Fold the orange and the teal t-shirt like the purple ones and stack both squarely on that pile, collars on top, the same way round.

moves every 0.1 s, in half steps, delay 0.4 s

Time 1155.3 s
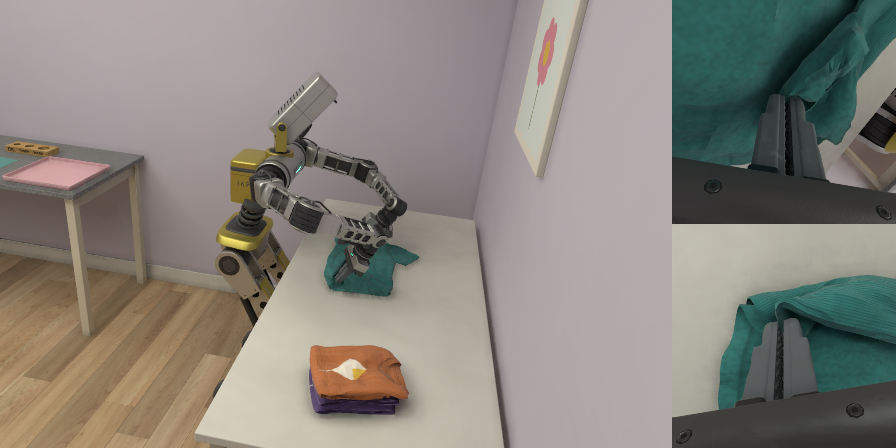C525 R522731649449586510481478596003e493657609 L543730719444582511417444494002e548677780

L500500500
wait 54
R500500500500500500522 L500500500500500500522
L502500501
L503500499
R500498500 L504500500
R503498499 L505498499
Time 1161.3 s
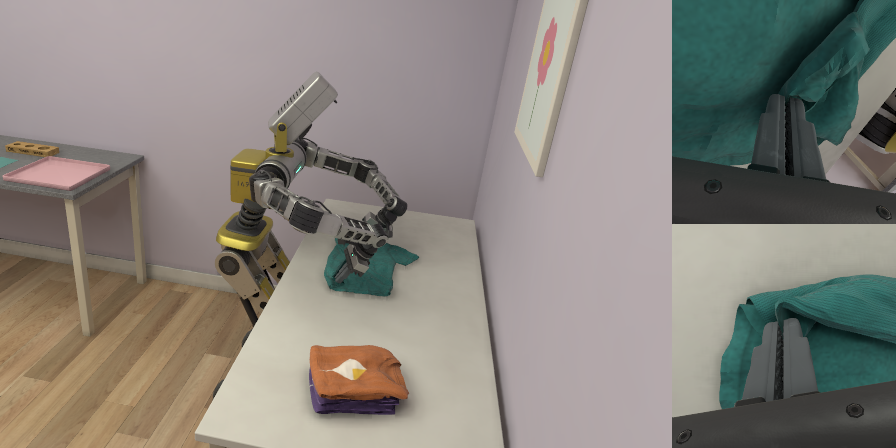C525 R522731649450586510481478596003e493657609 L543730719444582511417444494002e548677780

L505498499
R503498499 L505498499
R503498499 L505498499
R504496500498502499500 L507498500498500499500
R507496500 L510496499
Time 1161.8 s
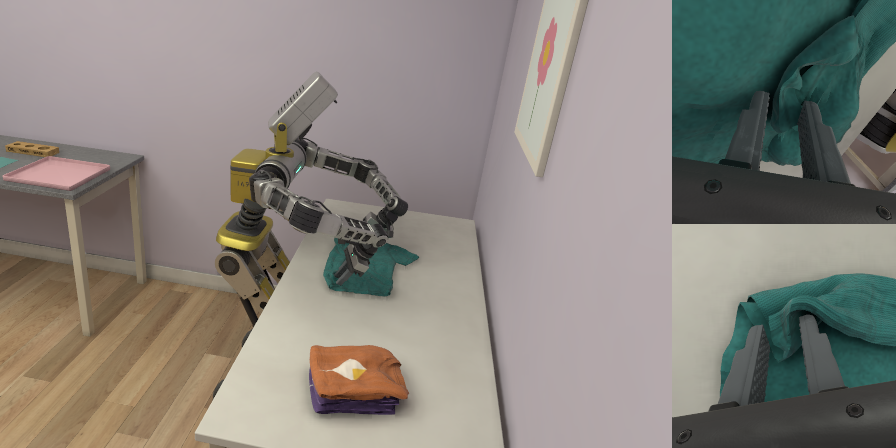C525 R522731649450586510481478596025e493657609 L544730719444582511417444494024e548676779

R507494500497502498500 L510494499499498497500
R508492498498502496500 L511490497
R508488498499502497500 L513488498499500497500
R510486499499504497500 L515486497499500497500
R511484497 L516486496499500497500
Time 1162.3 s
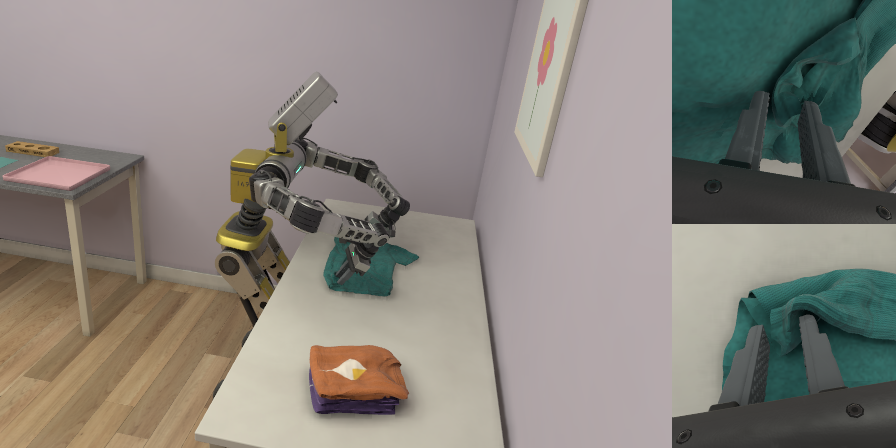C525 R523730649450586510482479596025e494656609 L546730718444582510417444495024e549676779

R511484497497502498500 L516484496499500497500
R513482498497502498500 L518482497499500497500
R513482498499502497500 L517482498499500497500
R508490498 L510488499
R503498499
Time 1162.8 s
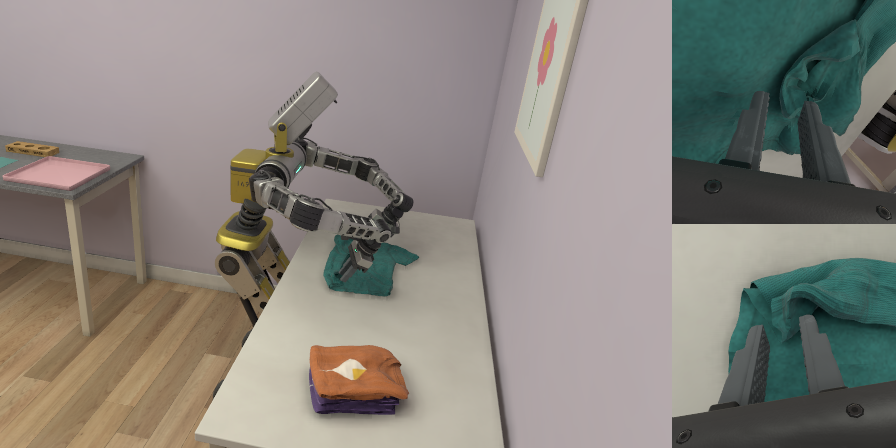C525 R526727648452587509484481597025e493655609 L550726718446584510416446494024e549674778

hold
hold
R500498500497504501500 L500500500501500498503
R503496499496508500500 L503498499
R505496499497510498500 L505496499499500497500
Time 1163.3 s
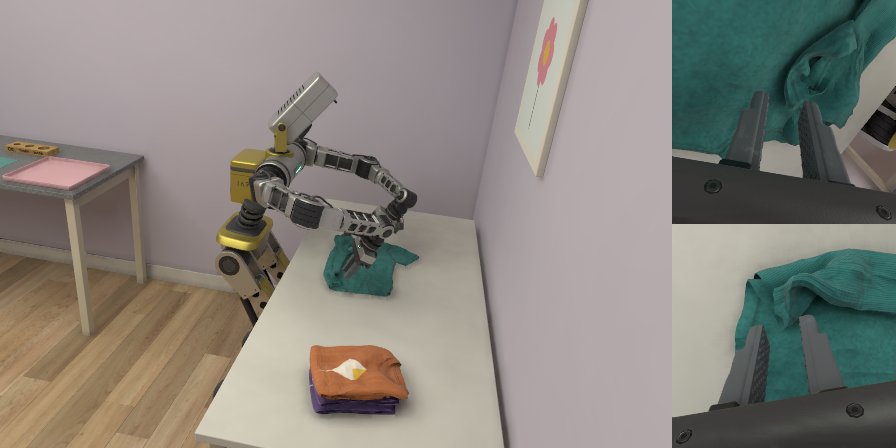C525 R528724648454588509485482597025e494654610 L553723717447585509415448495024e549671776

R505494499497510498500 L505494499
R507492500494512499500 L507492500499500497500
R507492500492516498500 L507490500500500496500
R510492499492520498500e499486502 L507490500499500495500
R511490497492522498500 L509490501499500495500
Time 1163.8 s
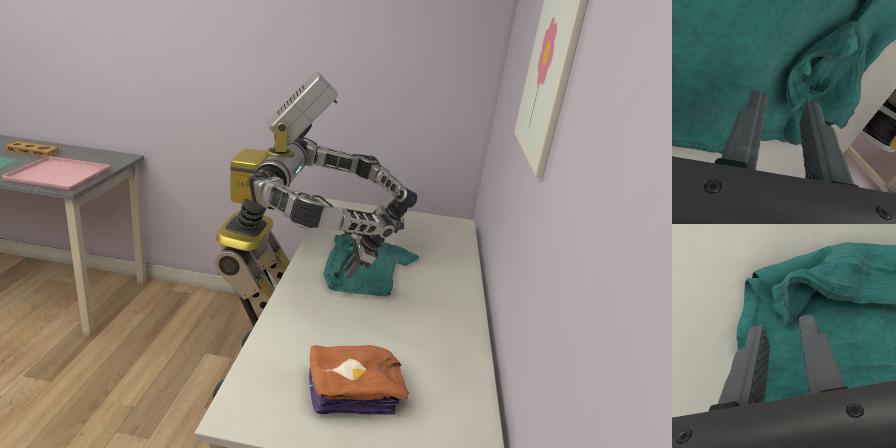C525 R529723648455589510490485598025e494653610 L554722717449585509414449495027e549671776

R513488498490524497500 L512490500499500495500
R511488497489526498500 L513490498499500495500
R513488498488528497500 L513490498500500493500
R515488497488530497500 L514488499500502493500
R515488497487530495500 L515488497500502493500
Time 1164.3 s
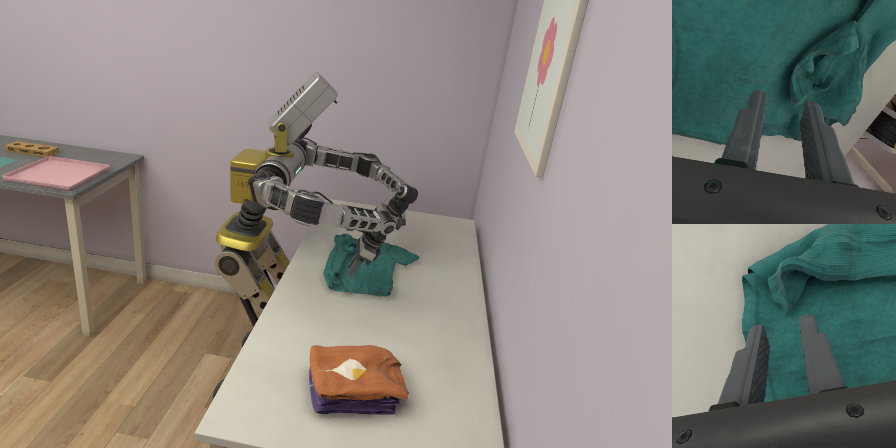C525 R532721647458590510507492599025e493651610 L556720717452588509412453495027e549669777

R515490497487530495500 L515490497500500493500
R515490497488532497500 L515492497500500493500
R516490496488532497500 L517492498499500495500
R514492496488530497500 L515492497497500494500
R514494496486530496500 L515492497498500492500
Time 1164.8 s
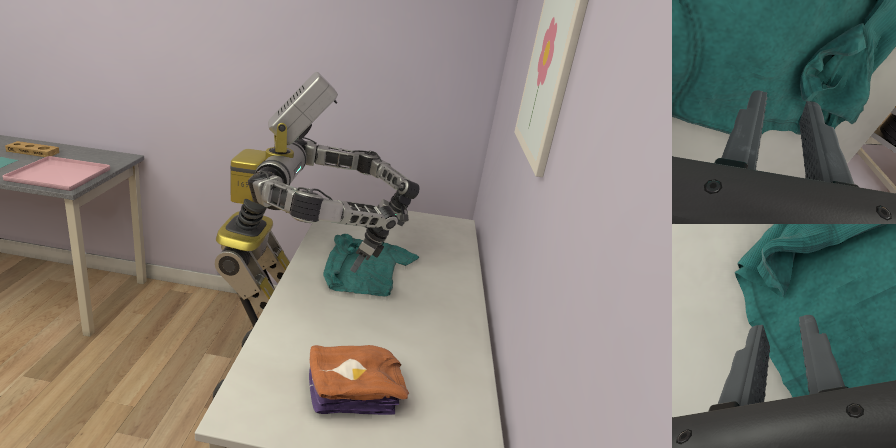C525 R535717647464593510534503594025e493649610 L560717716458590508409458496027e550666776

R515494497487532495500e502488504 L517492498500500493500
R515494497487532495500e501482505 L517494498500500493500
R515496497488530497500e504490505 L515496497500500493500
R514496496488530497500e504492505 L515496497500500493500
R515498495486532496500 L518496497498500492500
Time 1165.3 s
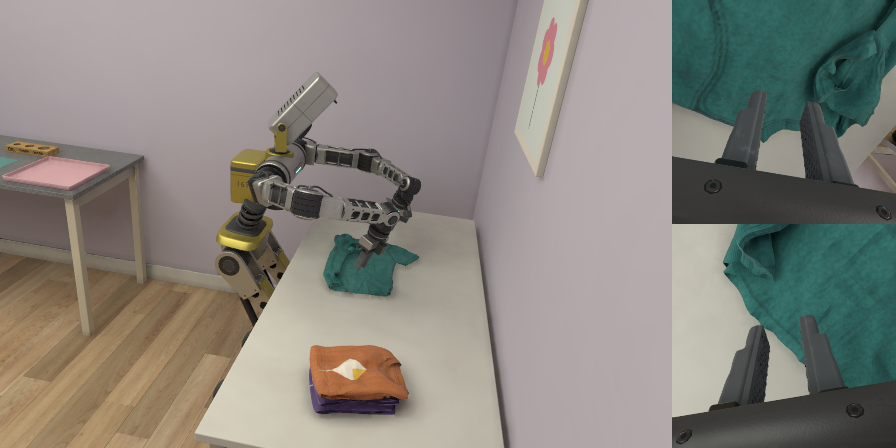C525 R539715646470595509561512578025e493647610 L564714715464593507407464497027e550664776

R516498496487532495500 L517498498498500492500
R515500497490532497500 L517498498500500493500
R513500498493532496500 L518498497500500493500
R513502498495532497500 L518498497500500493500
R515502497496532495500 L517500498500500493500
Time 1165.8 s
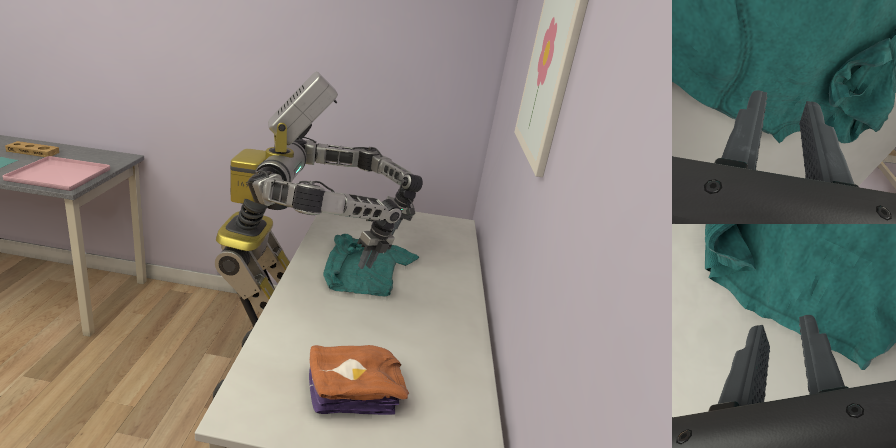C525 R544714645475597505582518555025e494644612 L569713715471596505404471497027e550662775

R515502497496534495500 L518502497497500494500
R514502499495534497500 L518502497497500494500
R514502499495534497500 L518502497500500493500
R514504499496532495500 L518504497500500493500
R514504496496532495500 L519504495499500495500
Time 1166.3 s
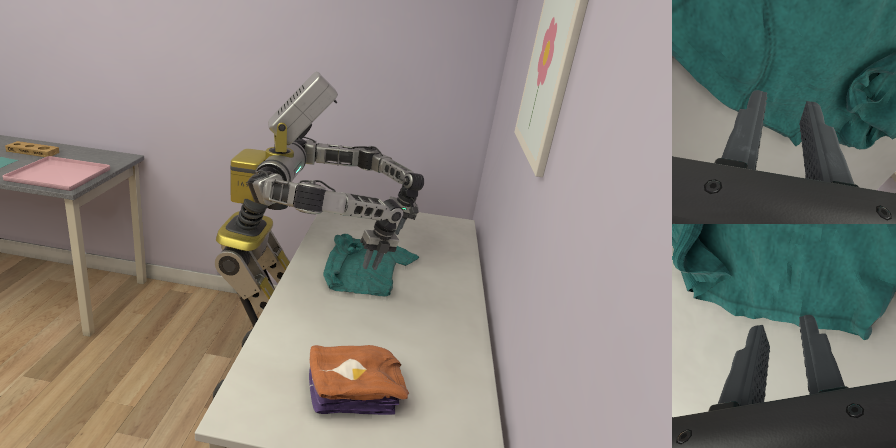C525 R548714644480598506595518526025e495643612 L574713714477597505403477497027e550661774

R515504497495534497500e502492504 L518504497499500495500
R515506497493534496500e503488506 L518506497500500493500
R515506497494532494500e502494504 L520508498500500493500
R513506498496532495500 L521508496499500495500
R515506497496534495500 L521510496499500495500
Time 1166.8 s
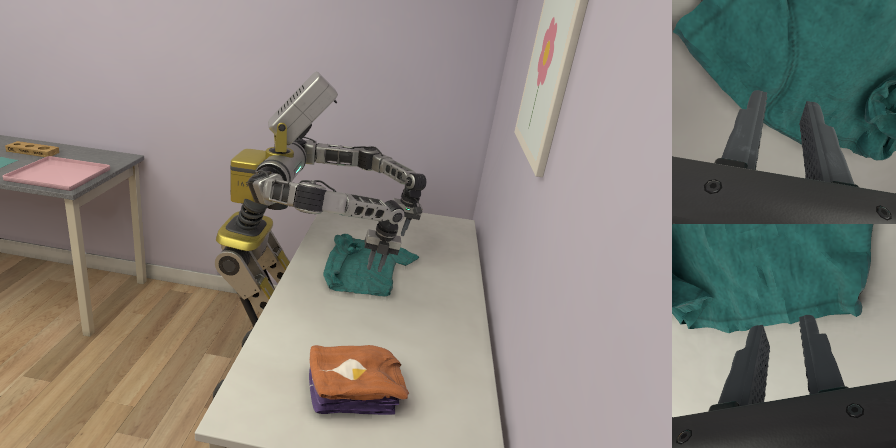C525 R551715643486599507599515494025e495643613 L579714713483598503401483497027e549660772

R515508497495534497500e504508500 L521512496500500493500
R515510497495532497500e504516498 L521510496500500493500
R514510496495532497500 L521510496500500493500
R513510498496534495500 L521512496497500494500
R513510498496532495500 L518512497497500494500
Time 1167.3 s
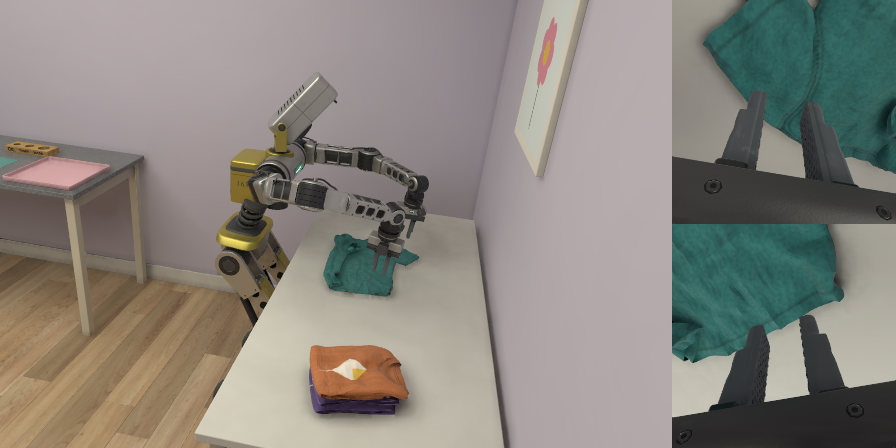C525 R556717643492599506592510462025e496642614 L584716712489599502401489498027e549661770

R511510497495528497500 L518512497499500495500
R511508497495526497500 L518510497500500496500
R511508497498524496500 L515510497500500496500
R508508498498520496500 L513510498499500495500
R507508500497518498500 L513510498
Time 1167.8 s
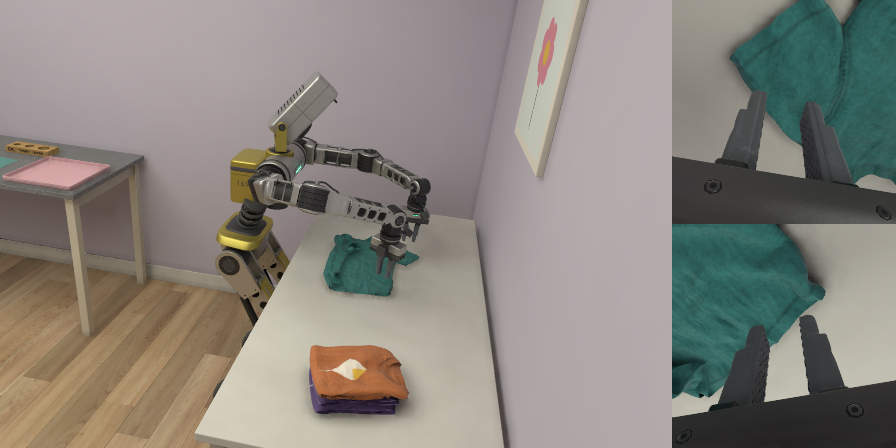C525 R559720642496600503577505436025e497644614 L590719711495600501400495498027e549662768

R507508500498516499500 L510508499499500497500
R505506499498512499500 L508506498
R504504498498510499500 L507504500499500497500
R503502499498508499500 L507504500
L504502500501500498500
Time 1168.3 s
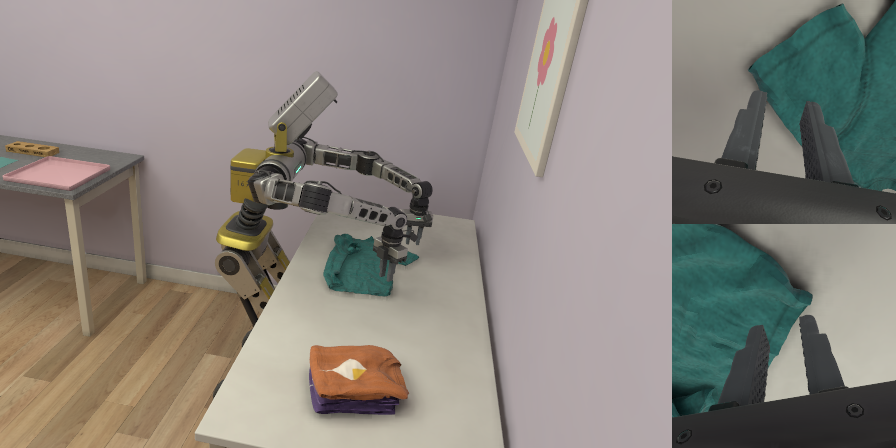C525 R562722642499600500562501421025e499644615 L594722710498600500400498498027e548663766

hold
R500500500
hold
R500502500 L500502500
R500512500 L500512500
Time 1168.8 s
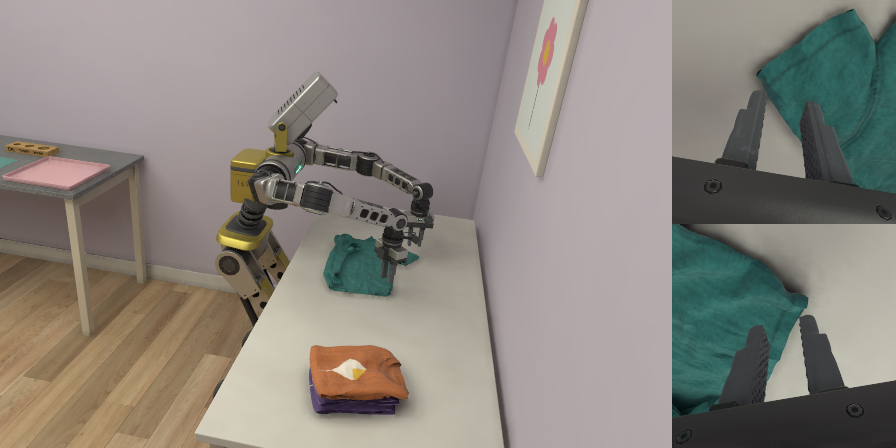C525 R563723641500600499556500417025e500644616 L595723710500600500400500498027e548664765

R502522501 L500522500
R502528501 L500528500
R500528500501500498500 L500528500
R500528500e502522497 L500528500
R499528502e502524497 L500526500
R500528500 L500528500
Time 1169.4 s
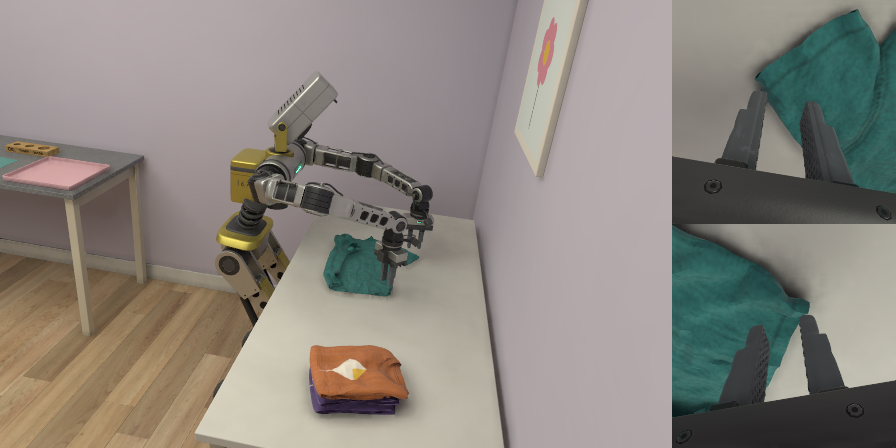C525 R563726641500600499556500417025e500646616 L595726710500600500400500498027e548665764

R502524501 L500526500
R502516501 L502516501
hold
hold
hold
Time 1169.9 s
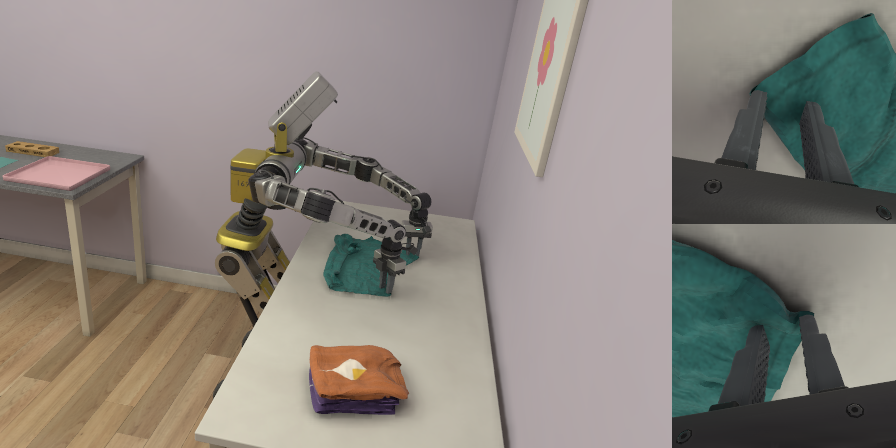C525 R563734641500600500556500417025e501651615 L595733710500600500400500498027e547669763

hold
R500500500 L500502500
R500502500 L500504500
R500506500 L500506500
R500508500 L500506500
L500504500499500502497
R500502500500500500503
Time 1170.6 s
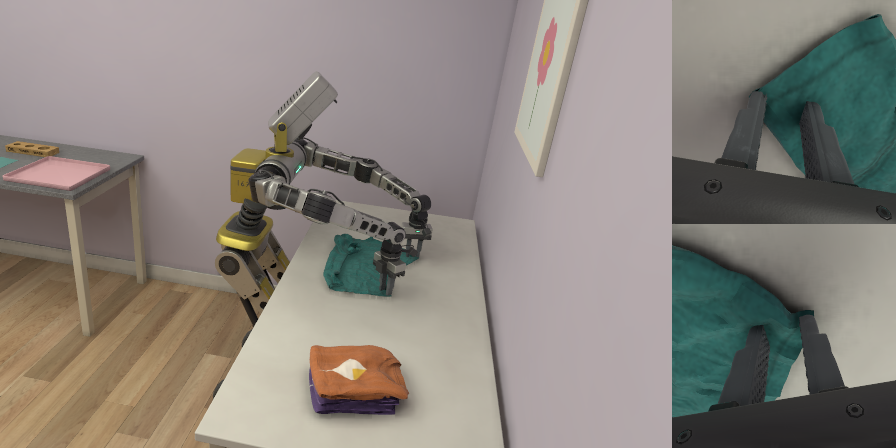C525 R563735641500600500556500417025e502652616 L595735710500600500400500498027e547670763

hold
hold
R500502500502500501497
hold
R498502499500500500500 L500502500500500500503
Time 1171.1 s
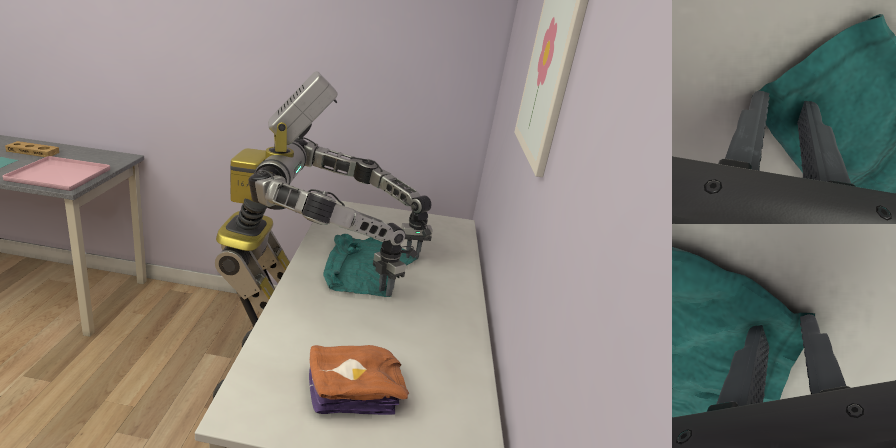C525 R563736641501600500556499417028e502652616 L595736710500600500400500498024e547670762

hold
R500502500
L500502500500500500497
R500502500500500500490 L500502500500500500490
R500504500500500500490 L500502500500500500490
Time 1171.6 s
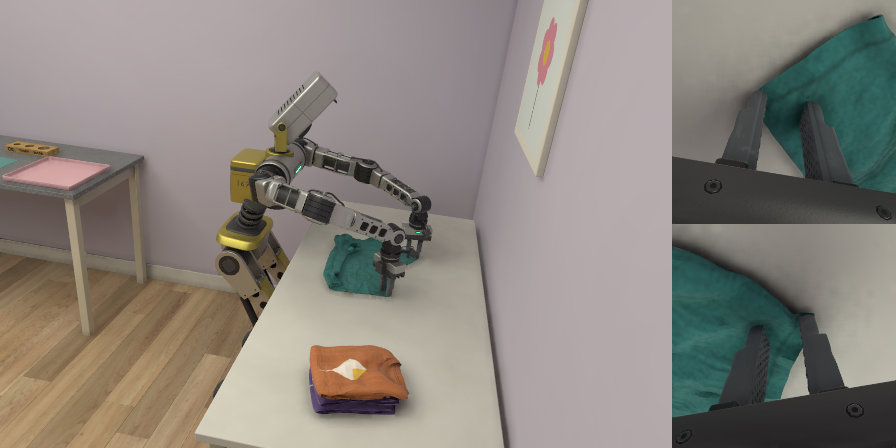C525 R563736641500600500556500417025e502652616 L595736710500600500400500498027e547670763

R500504500500500500493 L500504500500500500491
R500506500500500500493 L500506500500500500493
R500506500500500500495
L500504500500500500495
hold
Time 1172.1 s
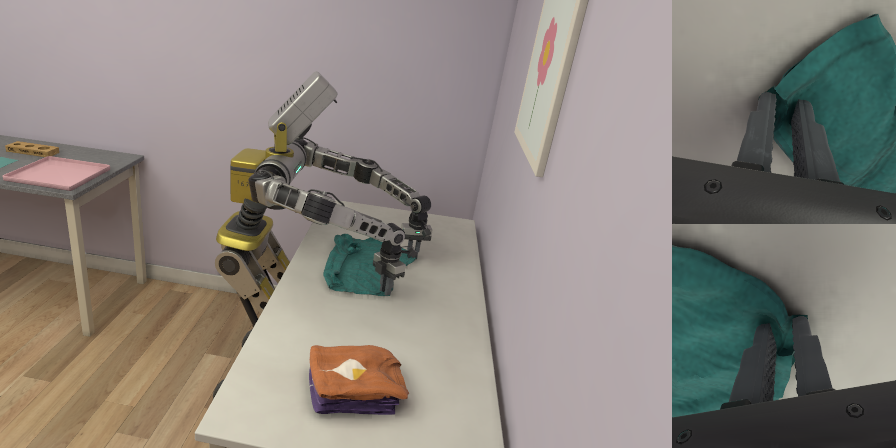C525 R563736641501600500556500417013e502652616 L595736710500600500400500498006e547670763

L500506500
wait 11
R500504500500498500500 L500502500
R500502500500496500500 L500500500501502498500
R501500498498494499500 L500494500
R500498500498494499500 L500488500499502497500
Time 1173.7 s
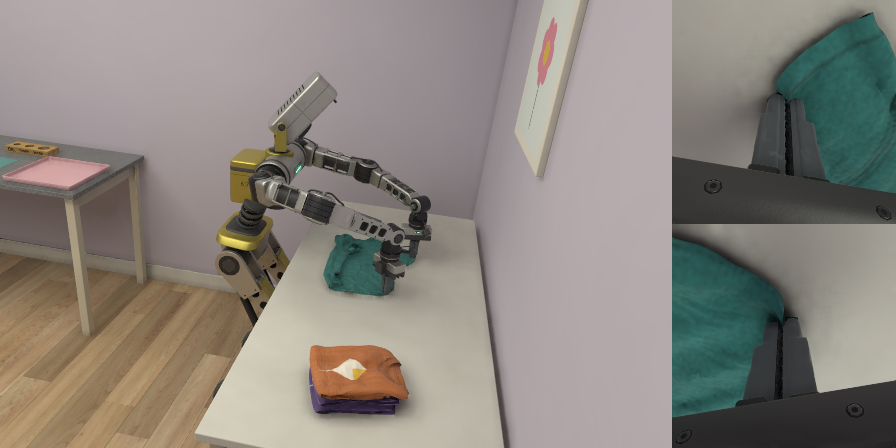C525 R563736642501600500556499417002e502652616 L595736710500600499400500498002e547671763

R498494499497492498500 L498484499499504497500
R498492499498490496500 L498482499500504496500
R498490499498488496500 L497478501500504496500
R498488499498486496500 L495472501500504496500
R496488500496484495500 L490468501501506494500
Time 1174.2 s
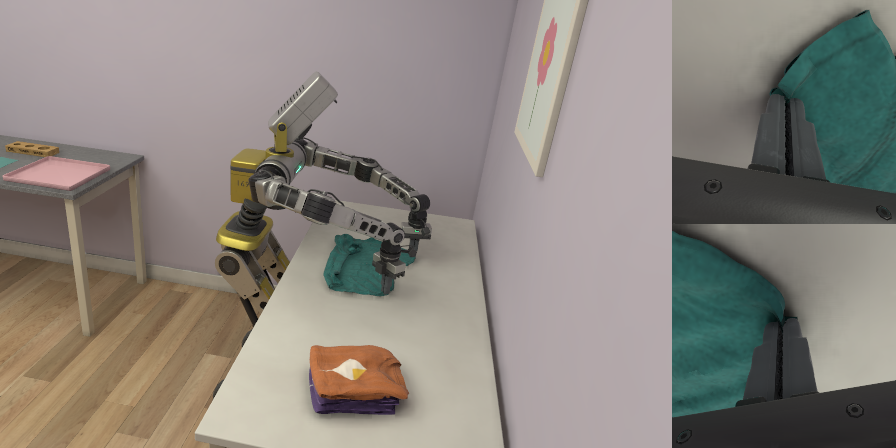C525 R563736641501600499560498420002e502652615 L595734710502600499400502500002e547670765

R496488500494484494500 L487464502500506493500
R493486500493484496500 L483458502500506493500
R490484501495482497500 L477454503501506494500
R488486500496482495500 L472456505501506494500
R488488500496484495500 L467460504500506493500
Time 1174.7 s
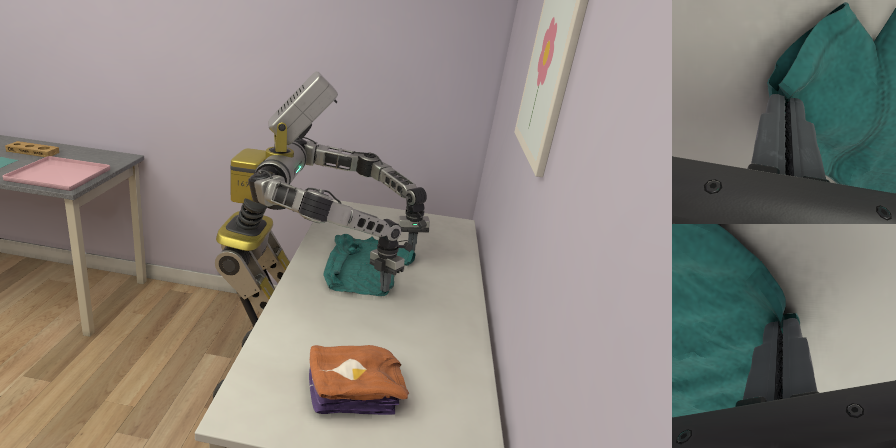C525 R562733641506600496570493429002e500650614 L593727710507600500400507504002e549666769

R487488502496482495500 L467468504500506493500
R486488504496482495500 L467474504501506494500
R485492503496482495500 L465478505501506494500
R485494503495484497500 L464480507501506494500
R485494503495482497500e482510487 L464488507501506494500
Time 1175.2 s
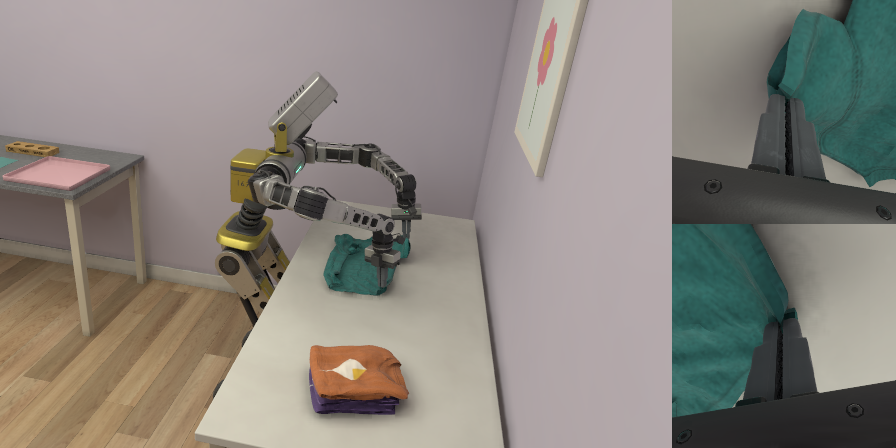C525 R559729642511599492580487441002e496648612 L586715711514599499402514510002e550659778

R485494503494482494500e478514485 L462494506501506494500
R483498502494484494500e481504489 L462498506500506493500
R482498503496482495500e481502489 L462500506500506493500
R484500504496482495500e481504489 L461502508500506496500
R485500503496482495500e485498494 L460504505501506494500
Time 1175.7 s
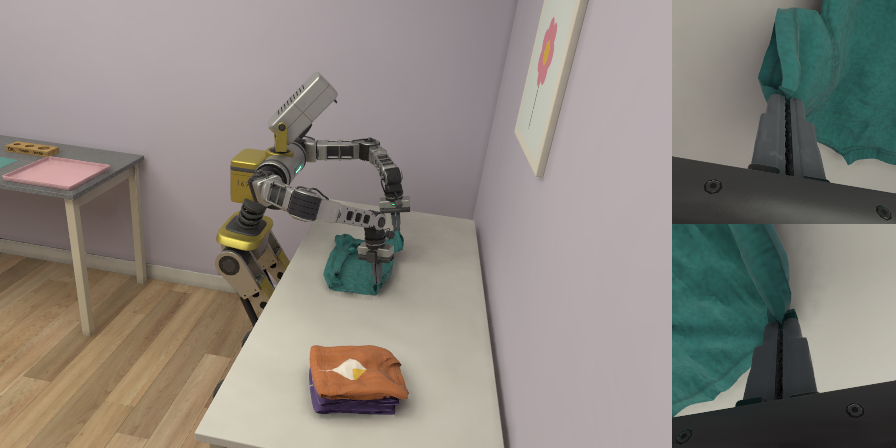C525 R555726642517598490588481456002e491648609 L576710713521598499403521515002e550654784

R485500503495482497500e485498494 L460506505501506494500
R483500502496484495500 L462508506500506493500
R482504503496484495500 L464514507500506493500
R484504504494482494500e481516489 L465518505501506494500
R485506503493482496500e483518490 L466520506501506494500
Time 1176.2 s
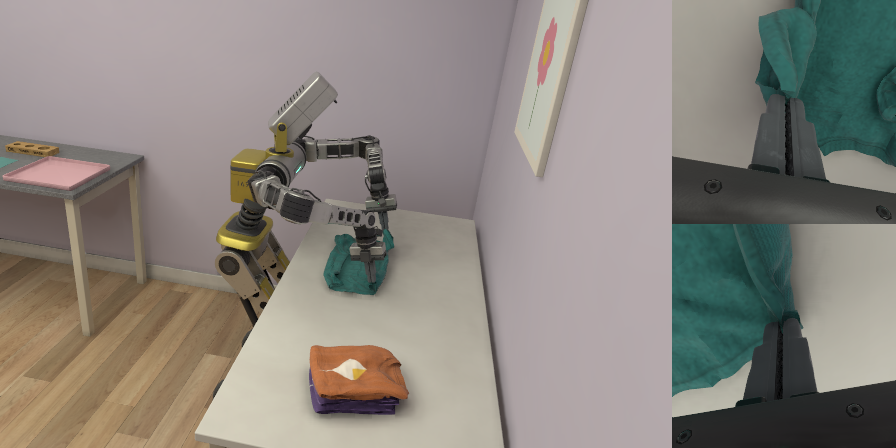C525 R551726643523597489593474472002e486648606 L566711715527596498406527521002e549653788

R483508502496482495500e480516491 L467522504500506493500
R485506503496482495500 L470522504500506493500
R485506503496482495500 L470520504501506494500
R486508504496484495500 L475522504501506494500
R487508502496484495500 L477522503500506493500
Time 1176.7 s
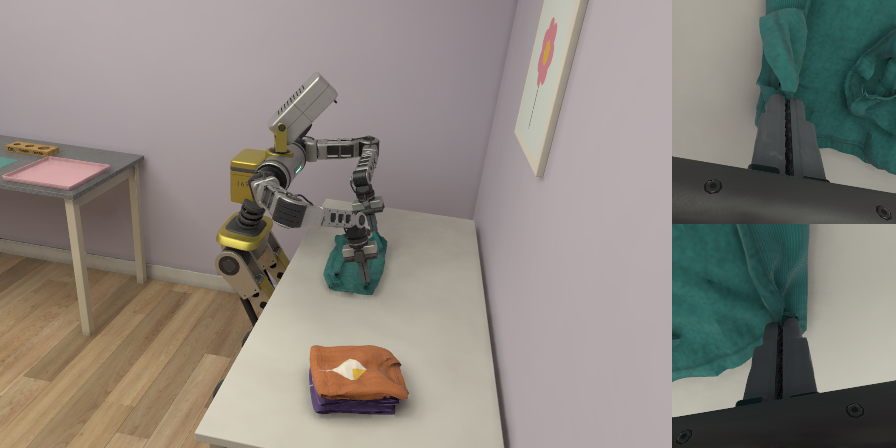C525 R546727644529595488595469489002e481651604 L556715716533594496409533526002e549654789

R489508503493482496500 L480518502500506493500
R490508501493482496500 L482516503501506494500
R492506502496484495500e482518494 L485514503501506494500
R493504500498486496500 L490512501501506494500
R493504500498488496500 L493510500501504494500
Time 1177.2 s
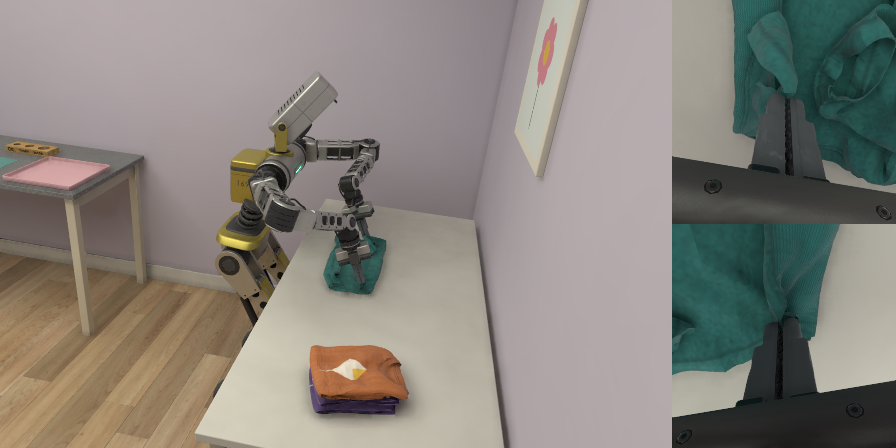C525 R542729645536593490593465506002e476654602 L549721717539592494413539531002e550656788

R495504501498490496500 L493508500500504496500
R496504500497490498500 L495506501500504496500
R497502501497492498500 L496504502
R499502502498494499500 L499504502499502497500
R500502500498496499500
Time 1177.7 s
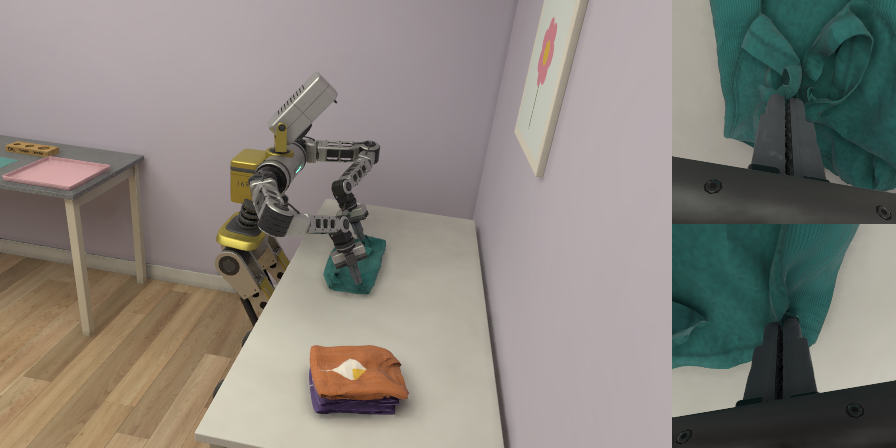C525 R540730645541591491590462520002e472657600 L546724718544590493417544535002e550658787

L500502500
hold
hold
hold
R497500501 L496496500
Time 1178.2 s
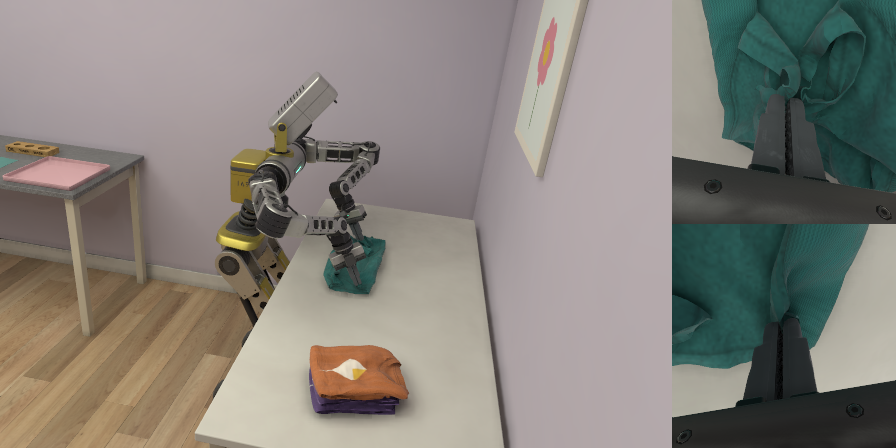C525 R540731645542590492588461526002e470657600 L545725718546589491419545537002e550659786

R495500501 L493494500
R493500500501498498500 L487492502
R493500500 L485492503
R492500502 L483494502
R492500502 L483498502501500503500
R493500500 L483500502
R493500500 L483502502
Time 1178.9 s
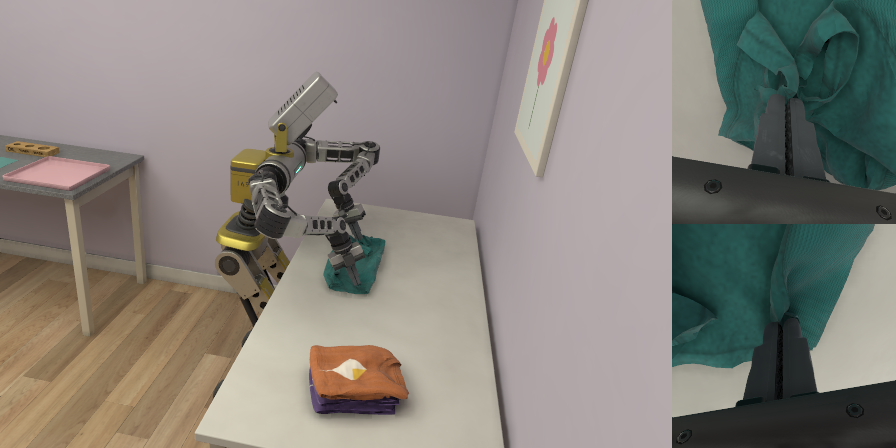C525 R539731645543590492588460526002e469658600 L543724718546589491419545537002e550659786

R492502502 L483504502501500503500
R492502502 L483506502
R495502501 L486506501
R496502500 L490506501
L495504501
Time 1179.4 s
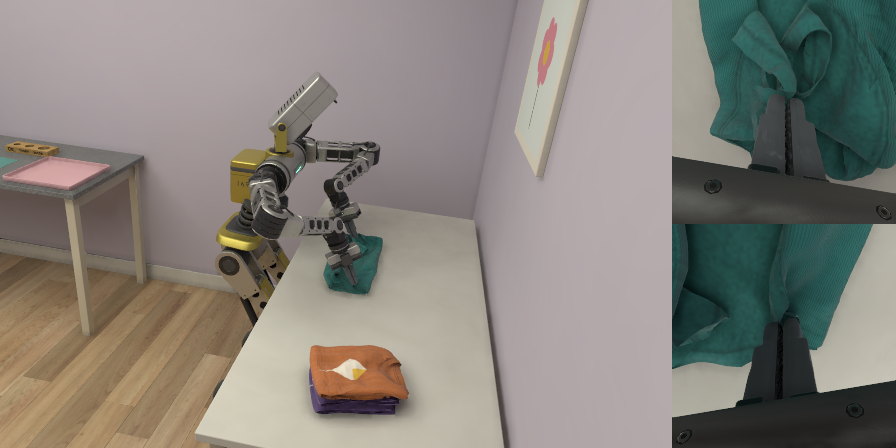C525 R537731646543590492588460527002e467658599 L539724719545589492418544537002e550659784

hold
hold
hold
hold
R497500501 L498502499
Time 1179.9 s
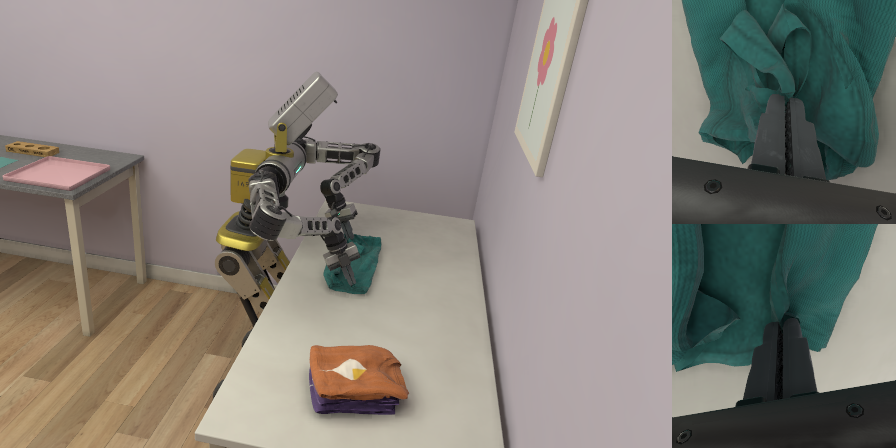C525 R535731646543590492588460527002e466659599 L535725719544590492418543537002e550660783

R495500501 L495504497
R492500502 L493506496
R492500502501500503500 L493508496499500502500
R493502500 L494508499
R495500501 L494506499
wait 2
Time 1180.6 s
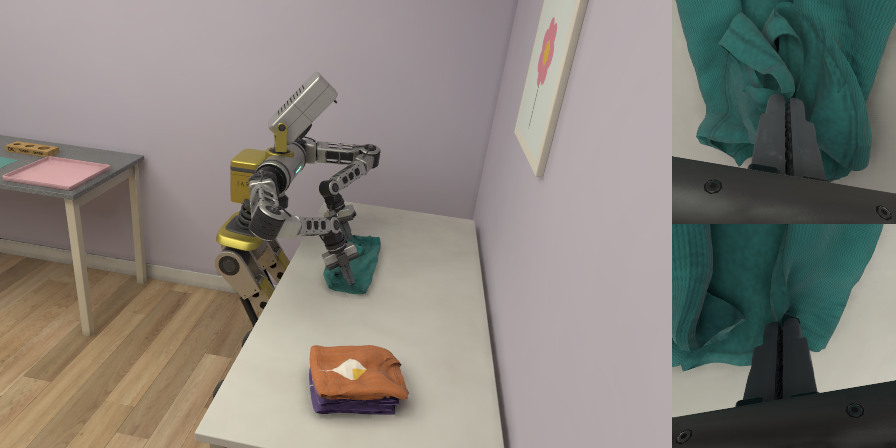C525 R534731646543590492588460527002e466659599 L534726719543590492418543537002e550661782

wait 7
R498500499499500502522 L500500500500500500522
L498500499502498501500
L497500501
R499500502501502503500 L496500500
R497498501 L495498501
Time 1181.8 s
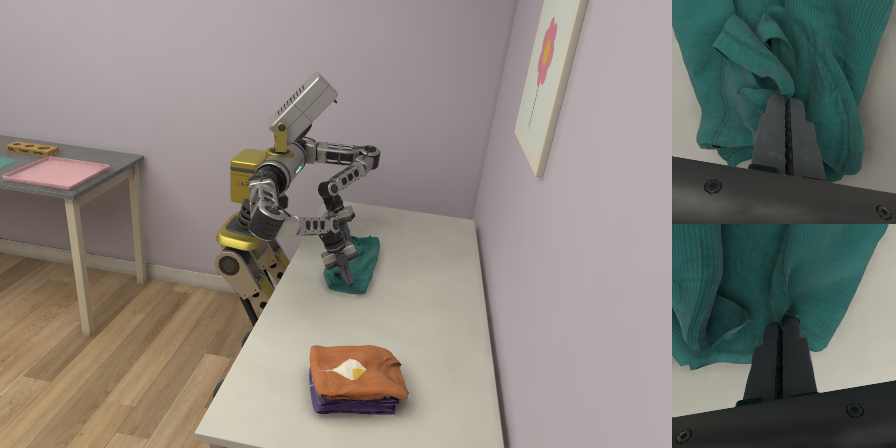C525 R533731647542590493588461526002e465659599 L533727719543590491417543537002e550662781

R497498501 L495498501499500502500
R497498501 L496498500
R497498501499500502500 L496498500501500503500
R496498500500498504500 L495498501
R495496501500498507500 L495496501501500505500
